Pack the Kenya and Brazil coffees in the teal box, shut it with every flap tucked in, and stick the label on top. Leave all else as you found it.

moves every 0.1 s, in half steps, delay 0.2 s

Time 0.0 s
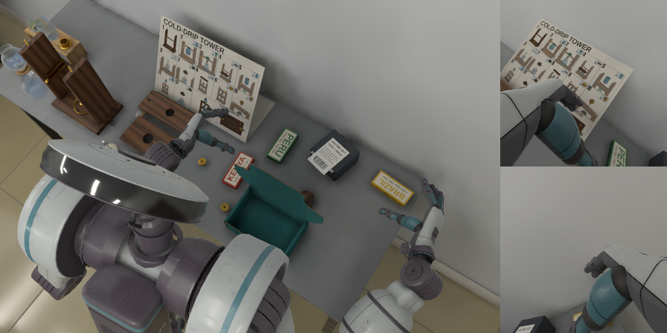C565 R582826366462546580586485549119t521486652i530630654m506630655e497832236 L451829430581557514518498402119t521513652i530370654m506370654e331828318

hold
Li499500500m500502500
Li497500500m500524498
Li494500500m500554482
Li493500499m502567454
Lm503550448
Lm502523461
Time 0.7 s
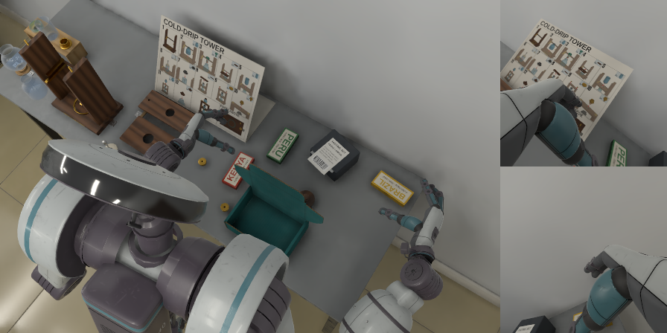C565 R582826366462546580586485549119t521486652i530630654m506630655e497832236 L451829430581557514518498402096t521514652i524372653m506423637e331828318

hold
Lm500502492
Lm500500494
Ri499500500m500498500
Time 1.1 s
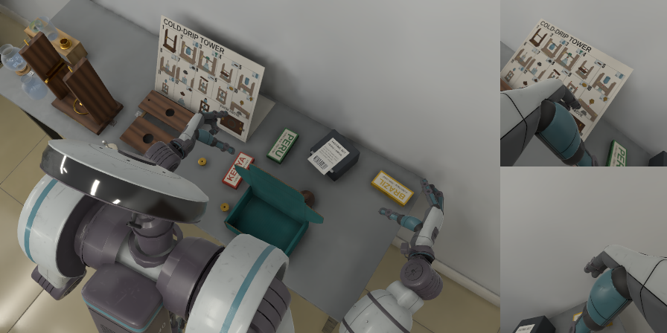C565 R582826366462546580586485549119t521486652i530630654m506630655e497832236 L451829430581557514518498402083t521514652i522375654m508446597e331828318

Ri497500500m500476498
Ri494500500m501446482
Ri493500499m502432454
Rm502450448
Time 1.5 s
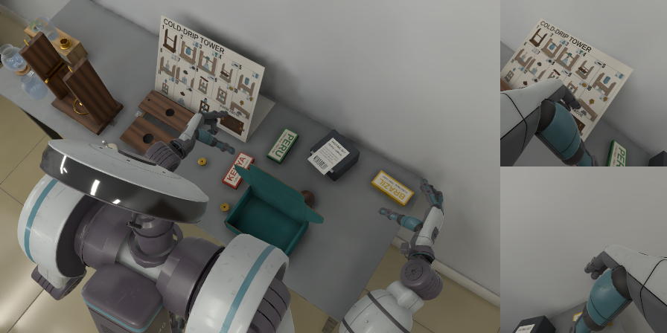C565 R582826366462546580586485549111t521486652i527630653m506605651e497832236 L451829430581557514518498402083t521514652i522375654m508445593e331828318

Rm502477461
hold
Rm501498492
Ri499499500m500500494 Li499501500
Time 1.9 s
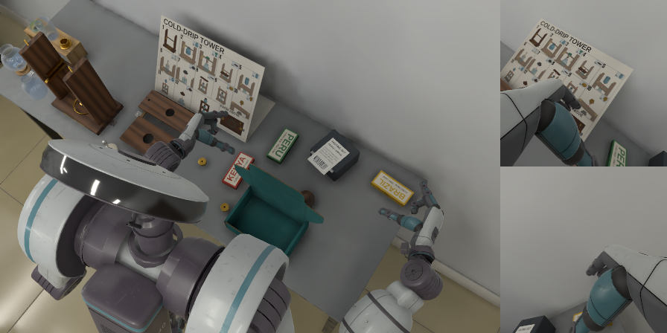C565 R582826366462546580586485549084t521486652i522625654m508555599e497832236 L451829430581557514518498402083t521514652i522375654m508445593e331828318

R502502501t500503501i499496500 L501496498502504501500t500497501i499504500
R503504503498498499500t500507501i499493500m500500498 L503488497505512504500t500493501i499507500
R504504506496498499500t500510501i500493499 L505480498510520506500t500490501i500507499
R506506507496498499500t500511501i500494499 L508474497513526510500t500489501i500506499
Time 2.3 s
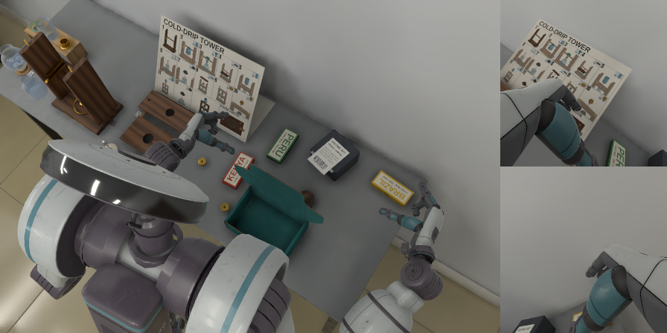C565 R583826366461546580585485550078t522489653i521619656m508555593e497832236 L451828429581558511514500401077t522511653i521381656m508445593e329826321

R508508507496496499500t500505500i500500499 L508470495513530510500t500495500i500500499
R510508508494496498500t500505500i500499500 L508468495513532510500t500495500i500501500
R511510511494496498500t500504500 L510468495513532510500t500496500
R511512511493496497500t500502500i500496500 L511468494515532510500t499498500i500504500
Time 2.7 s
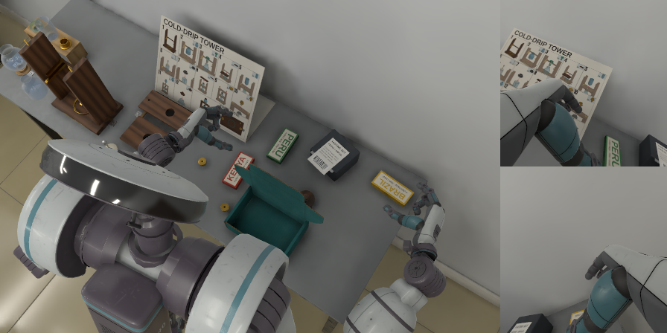C565 R584828367460549577584486552066t522499653i521615655m509554593e501832237 L453822428578563501494510401065t522501653i521385655m508445593e315818338

R513514511493494497500t500508501i501490501m500500497 L511466494515532510500t500492501i501510501m501501497
R515514512493494497500t500501500i500499500m499500500 L511466494513532510500t500499500i500501500m500501500
R514514514490494498500i500503500m500500501 L511468494513532510500i500497500m500500501e455414605
R514514514491494496500 L511468494513532510500e460408603
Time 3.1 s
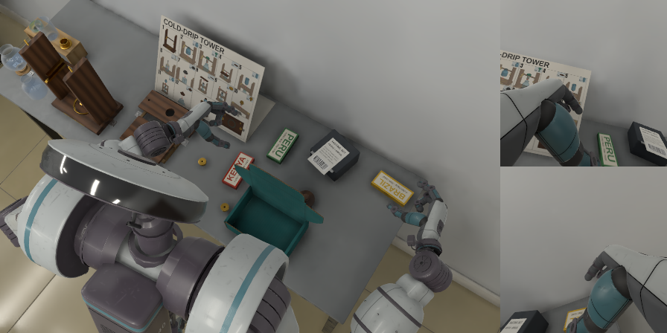C565 R587831370458554573582487556056t522505654i522607655m508554591e507831238 L455816426572569491470519407055t522495654i522393655m509446591e305804358

R512514513493494497500 L508468495513532510500e469410597
R513514511493496497500 L509468493513532510500
R511510511493496497500 L512466492513534510500
R510508508494496498500 L511464494514534508500
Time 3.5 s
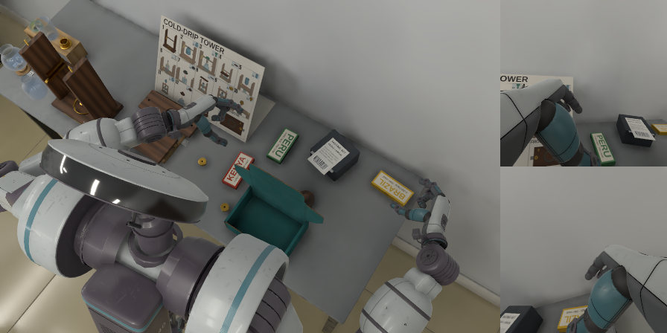C565 R589834372456559568579489560061t522503653i521613655m509554593e514830240 L457810424564575484448526418061t521498653i521387655m508445593e299787378

R508510507496496499500 L511468494513532510500
R506508507496498499500 L511468494513530510500
R507504505496498499500 L511470494512526507500
R505504504 L507478494509522505500
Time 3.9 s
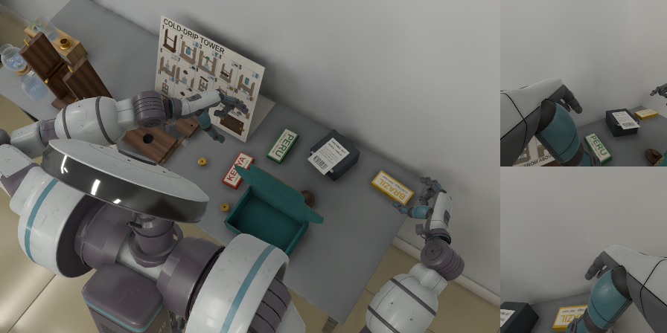C565 R591836374455562565577490563061t522502653i521613655m509554593e518829241 L459803422554582478429529435061t521498653i521387655m508445593e299772393

R501502503498498499500 L504486495505514504500
R500502500
L500498500500502500500
R500500500
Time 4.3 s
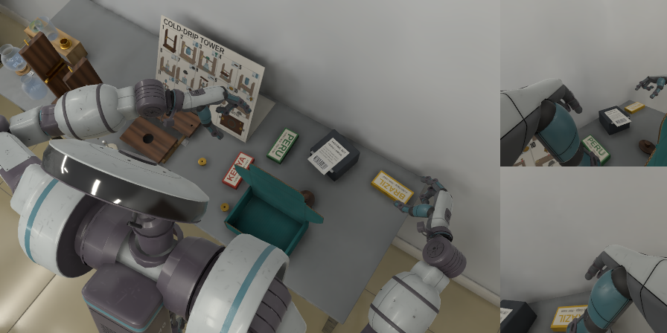C565 R592837375455563563576491564061t522502653i521613655m509554593e519828241 L460800421549584477422530445061t521498653i521387655m508445593e300768397

L500500500
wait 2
B499500500
B493501500
B483502500
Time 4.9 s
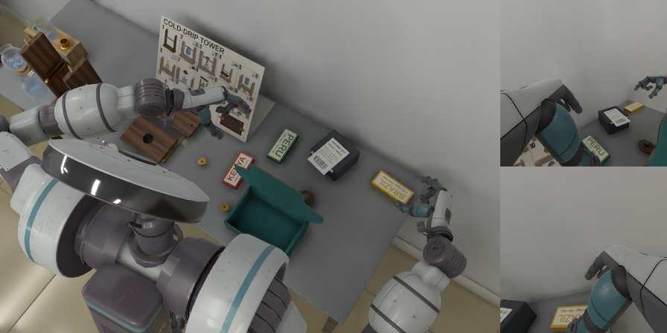C565 R592837375455563563576491564061t522502653i521613655m509554593e520828241 L460800421549584477422530445061t521498653i521387655m508445593e300768397

B471504500
B459505500
B450507500
B443508500
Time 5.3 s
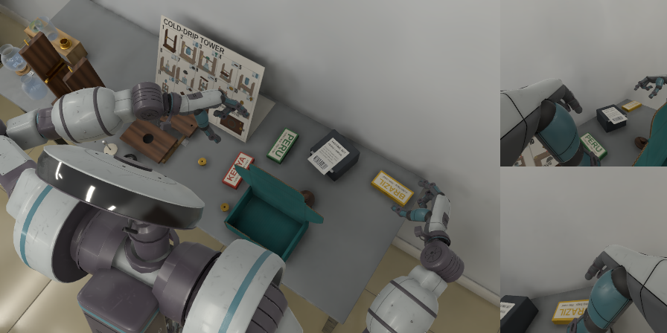C565 R587837368454563563576491564061t522502653i521613655m509554593e514828232 L455801415548584476422529445061t521498653i521387655m508445593e294768389

B437508500
B434508500
B433508500
B434509500
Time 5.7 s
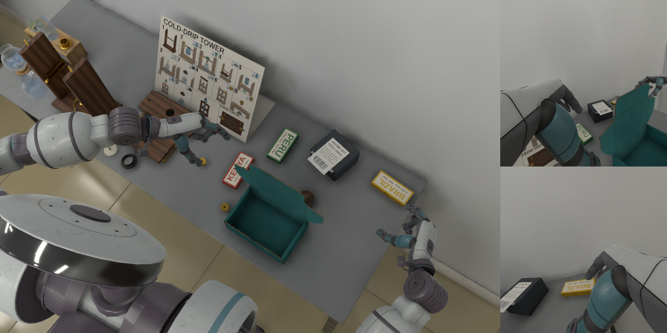C565 R572837347455563563576491564061t522502653i521613655m509554593e498828211 L441801394549584476422530445061t521498653i521387655m508445593e279768367

B437508500
B442508500
B449507500
B459505500
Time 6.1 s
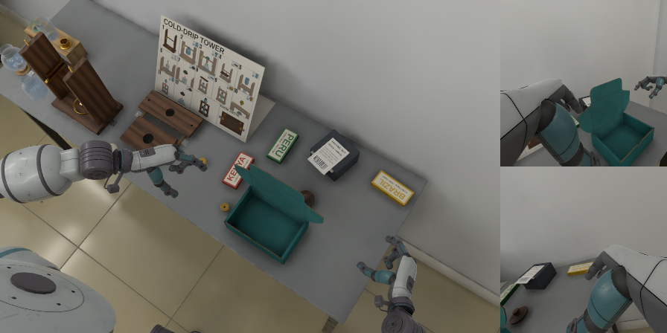C565 R556836324455563563576491564061t522502653i521613655m509554593e483828189 L424800371549584477422530445061t521498653i521387655m508445593e263768345

B469504500
B481502500
B492501500
hold
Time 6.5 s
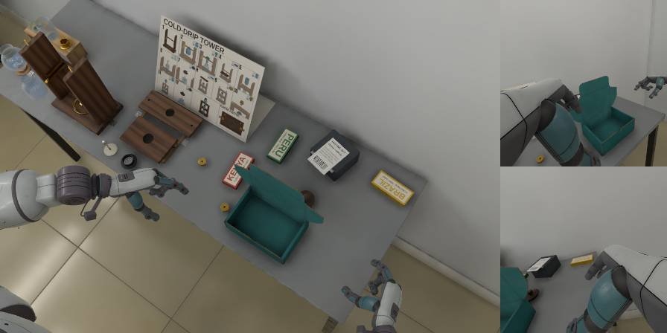C565 R547836311455563563577490564061t522502653i521613655m509554593e475828178 L415800358549584477422530445061t521498653i521387655m508445593e256768335

hold
hold
hold
hold
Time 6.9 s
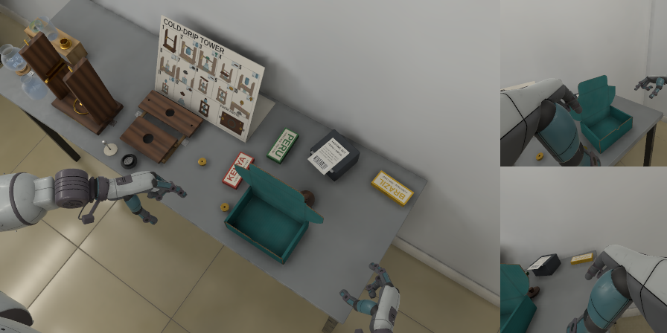C565 R547837311455563563576491564061t522502653i521613655m509554593e475828177 L415801357549584477422530445061t521498653i521387655m508445593e255768333

R508502512 L510510513504506501500 B500500500
R516504530496498499500 L522522532505512504500
R530508550494496498500 L534534556508520507500
R539508565494496498500 L539542571512526509500
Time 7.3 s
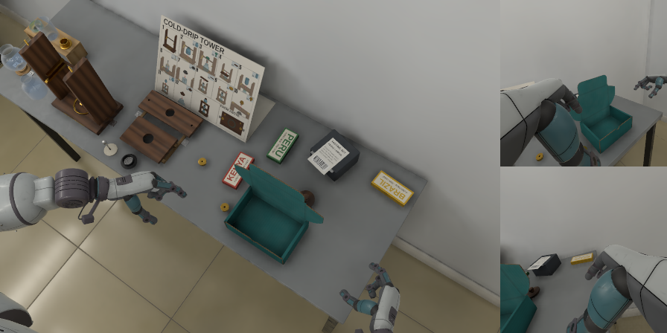C565 R547837311455563563576491564061t522502653i521613655m509554593e477828179 L416801358547585477420530448061t521498653i521387655m508445593e258770336

R543510572493494497500 L540546578513530510500
R547508578493494497500 L540544580515530510500
R549510579493496497500 L538542579517532511500
R548510581493496497500 L538544579517532511500
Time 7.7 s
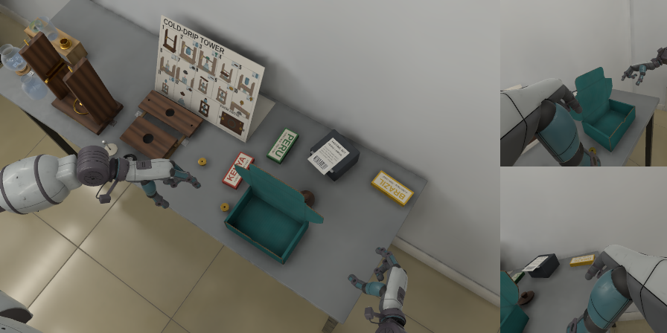C565 R555839325453567558573493568061t522502653i521613655m509554593e490826193 L423811373537590476410528467061t521498653i521387655m508445593e274777346

R548510581493496497500e547482589 L537544577515530510500
R548510581493496495500 L536544574515530510500
R548510581493496495500 L537544570517532511500
R548508581495498496500 L539544565517532511500
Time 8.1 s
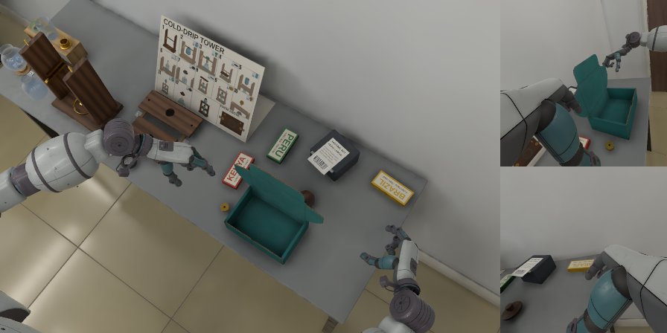C565 R566841342452570552571496571061t522502653i521613655m509554593e501821212 L431820389525594479403524491061t521498653i521387655m508445593e293783354

R548510581494498498500 L543546560517530511500
R548512581493498497500 L545550554517530511500
R550510582493496495500 L550552543517532511500
R548510581495496496500 L554552532517532511500
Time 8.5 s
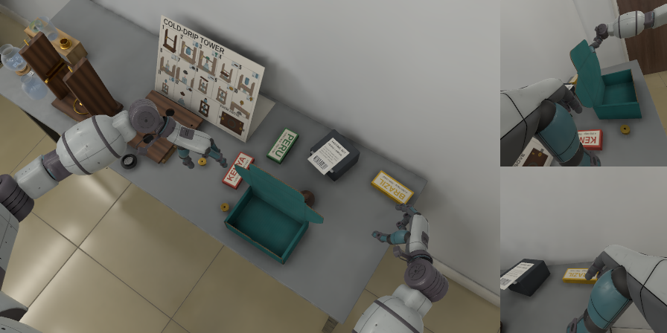C565 R576843359451573548568498573061t522502653i521613655m509554593e510813232 L439831403514598485403516517061t521498653i521387655m508445593e314785362

R542510574495498496500 L558550516517530511500
R537508564495500496500 L559546504515528510500e590488516
R529506548497500497500 L550536494513524510500
R517502533 L538524491510518506500
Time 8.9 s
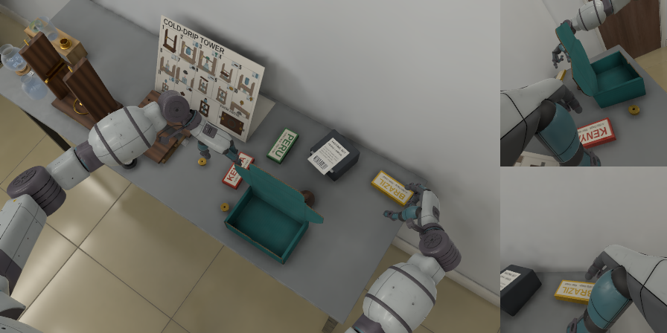C565 R585846375451575543566500575061t522502653i521613655m509554593e516800253 L450842409504600494409507540061t521498653i521387655m508445593e335784366

R508502514 L519514490507510505500
R503500503
hold
hold
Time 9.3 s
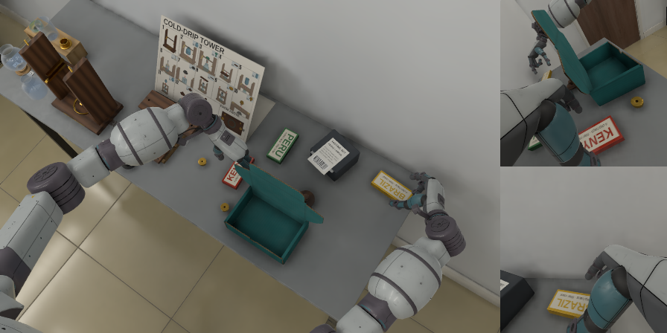C565 R589846381451576543566500575061t522502653i521613655m509554593e517795259 L457847408499600500414500551061t521498653i521387655m508445593e343783366

R493512508t500501500 L500518504t500499500
R486524514t500504500i500496500 L502536507t500496500i500504500
R479534520 L500548506
R479534522t500504500 L500546504t500496500
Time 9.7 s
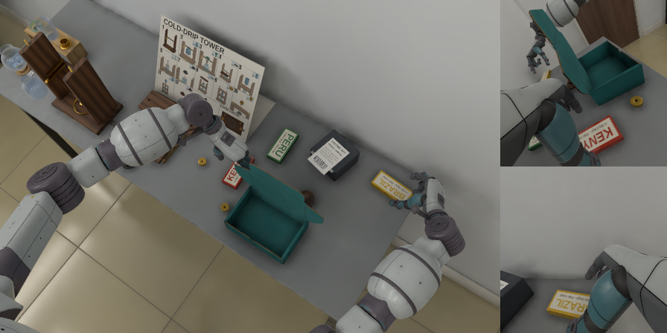C565 R588848381451576543566500575061t522503653i521613655m509554593e516796260 L457848409500600500414500550061t521497653i521387655m508445593e344784365

R481534516t500504500i500496500 L499538502t500496500i500504500
R487530510t500504500i500496500 L500530500t500496500i500504500
R493526508t500504500i500496500 L500516500t500496500i500504500
R493520506t500504500i500496500 Lt500496500i500504500
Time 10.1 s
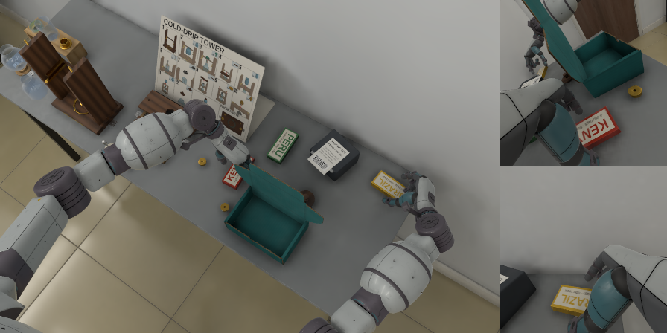C565 R584854385451576543566500575054t522507653i522609655m509554593e514796263 L457857409499600500414500550054t522493653i522391655m508445593e346786364

R497512503498500499500t500504500i500496500 Lt500496500i500504500
Rt500504500i500496500 Lt500496500i500504500
Rt500504500i500496500 Lt500496500i500504500
Rt500504500i500496500 Lt500496500i500504500
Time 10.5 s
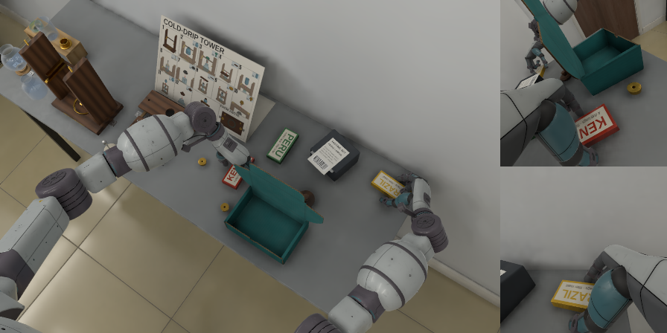C565 R583859386451576542566500575047t522512653i522604655m509554593e513796265 L457859409500600500414500550047t522488653i522396655m508445593e346787363

Rt500504500i500495500 Lt500496500i500505500
Rt500504500i500495500 Lt500496500i500505500
Rt500504500i500495500 Lt500496500i500505500
Rt499504500i500495500 Lt500496500i500505500
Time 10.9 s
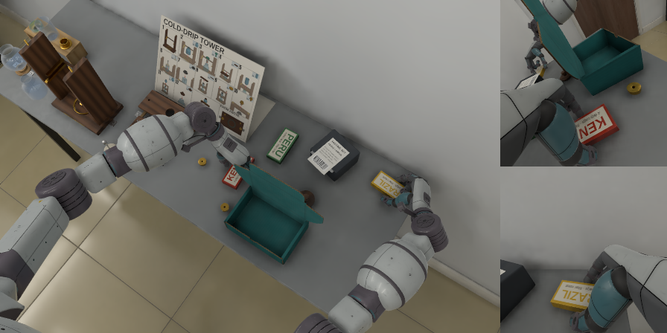C565 R583858386452577542566500575039t522517653i522598655m509554593e514795266 L457859409500600500414500550039t522483653i522402655m508445593e346787363

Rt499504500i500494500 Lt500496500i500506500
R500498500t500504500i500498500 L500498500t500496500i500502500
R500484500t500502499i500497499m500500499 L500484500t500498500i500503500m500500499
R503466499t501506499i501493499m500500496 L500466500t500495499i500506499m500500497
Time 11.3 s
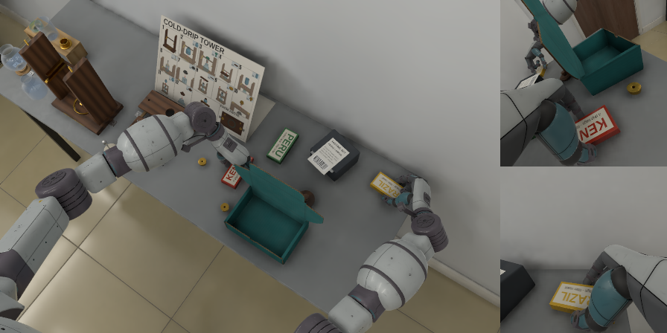C565 R583858386452577542566500575034t521520653i521593655m509554593e514795265 L457859409500600500414500550034t521480653i522406655m508445593e346787363

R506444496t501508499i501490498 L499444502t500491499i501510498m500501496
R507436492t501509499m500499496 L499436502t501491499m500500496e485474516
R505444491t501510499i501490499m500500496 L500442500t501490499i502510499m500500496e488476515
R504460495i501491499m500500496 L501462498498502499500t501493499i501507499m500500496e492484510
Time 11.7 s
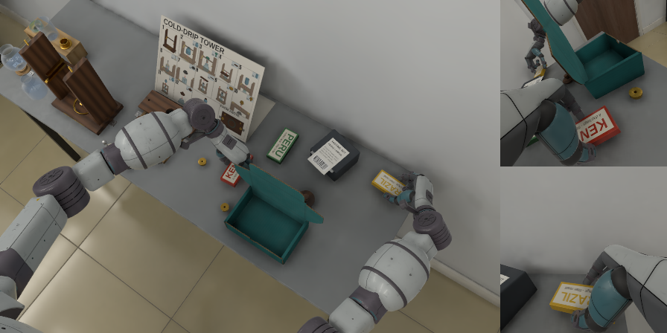C565 R584850386452577542566500575033t521520653i522592654m509554590e515797262 L457851410500600500413500550027t521476653i522411654m508446590e344784366

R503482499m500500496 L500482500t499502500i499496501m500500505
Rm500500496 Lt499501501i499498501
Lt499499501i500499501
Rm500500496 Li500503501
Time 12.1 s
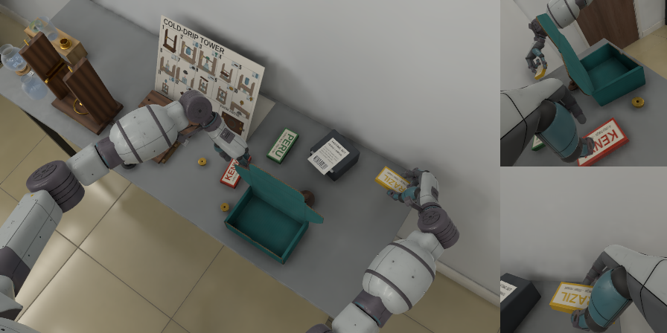C565 R585843385452577542566500575032t521521653i522592655m509554586e516797260 L457843409500600500414500551017t522469652i523418653m508446587e343782367

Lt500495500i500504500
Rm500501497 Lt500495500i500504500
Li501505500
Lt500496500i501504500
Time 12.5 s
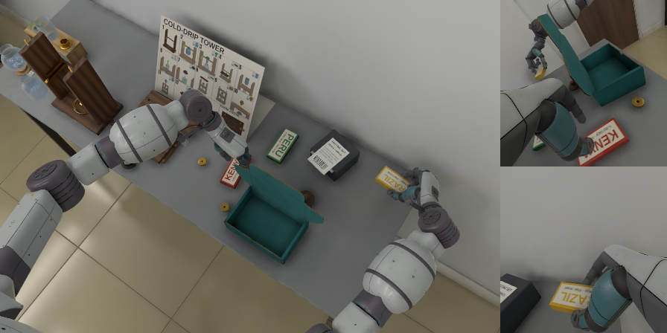C565 R585843385452577542566500575032t521521653i522592655m509554581e516797260 L457843409500600500414500551016t522467653i523417655m508446593e343782367

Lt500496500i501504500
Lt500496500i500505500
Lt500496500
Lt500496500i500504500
